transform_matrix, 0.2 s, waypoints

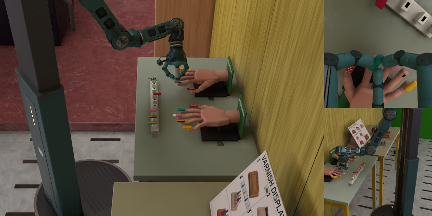R 457 -149 88, 1 -4 -100, 53 85 -3, 16, tips 0 -17 136, 14 8 136, -13 8 136. Base. Camera -514 -1333 1151, 47 62 -63, 81 -59 3
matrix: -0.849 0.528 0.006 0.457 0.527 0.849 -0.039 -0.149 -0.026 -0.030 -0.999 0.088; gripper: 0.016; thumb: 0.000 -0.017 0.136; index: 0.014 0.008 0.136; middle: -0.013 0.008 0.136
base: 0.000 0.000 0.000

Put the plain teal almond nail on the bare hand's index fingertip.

matrix: -0.849 0.528 0.013 0.469 0.527 0.849 -0.038 -0.148 -0.031 -0.026 -0.999 0.085; gripper: 0.001; thumb: 0.000 -0.013 0.134; index: 0.012 0.006 0.134; middle: -0.012 0.006 0.135
